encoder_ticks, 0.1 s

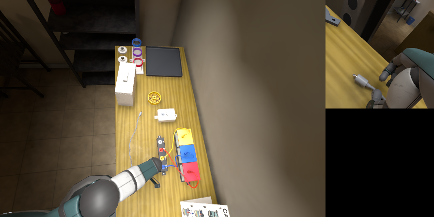R joints 61 63 90 66 -164, 228 -359 825, -16 -5 -99, -28 96 0, 11, tips 17 29 106, 17 65 107, 6 44 74. Torso joints 718. Base. Camera 269 -382 1818, 39 -14 -91, -4 -99 14
2747,2761,3067,2797,178,11,17,29,106,17,65,107,6,44,74,718,0,0,2048

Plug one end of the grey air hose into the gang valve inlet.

2759,2776,3071,2778,182,11,17,28,107,18,66,108,6,44,74,718,0,0,2048
